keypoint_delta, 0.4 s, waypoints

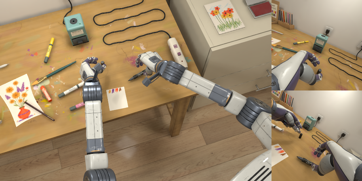R -12 1122 629, -26 96 14, -49 -25 83, 30, tips 15 25 124, 23 70 126, 6 69 125, -10 40 66, -22 39 59. L -199 1115 656, 43 61 67, 84 0 -54, 30, tips 15 -24 124, 23 -70 126, 7 -69 125, -10 -40 66, -21 -39 59. Camera 1943, -3 90 43, 100 4 0

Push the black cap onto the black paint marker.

R470516516550502473542519482t500500500i500500500m500500500r500500500l500500500 L502524517504500498497500503t500500500i500500500m500500500r500500500l500500500
